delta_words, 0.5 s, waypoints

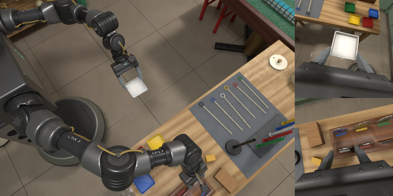R 206 966 -9, 28 90 -34, -78 0 -63, 65. L -74 882 425, 34 79 -51, -84 0 -55, 79. Camera 1045, 0 93 36, 100 1 0

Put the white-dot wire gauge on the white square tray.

R right 7 down 25 near 10 tipaway 1 tipleft 1 L right 0 tipaway 0 close 10
